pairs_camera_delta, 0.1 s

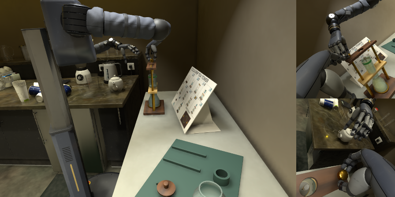R 26 -269 1194, 7 93 37, -69 -22 69, 28, tips 15 25 124, 24 68 125, 6 68 125, -10 40 66, -22 39 59. L -125 -298 1278, 45 89 -7, -71 40 58, 96, tips 15 12 123, 21 -106 124, 4 -106 125, -13 -107 122, -28 -104 102. Camera 1383, -7 -93 -37

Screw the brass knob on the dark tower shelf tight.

R: position x=-1 y=+0 z=+1 rotation rx=-1.6 ry=-20.8 rz=-8.4 grip=-9 thumb thumb_x=+0 thumb_y=+4 thumb_z=+0 index index_x=+0 index_y=-3 index_z=+0 middle middle_x=+0 middle_y=-5 middle_z=+0 ring ring_x=+0 ring_y=+0 ring_z=+0 little little_x=+0 little_y=+0 little_z=+0 | L: position x=+0 y=+0 z=+1 rotation rx=-0.1 ry=+0.0 rz=+0.0
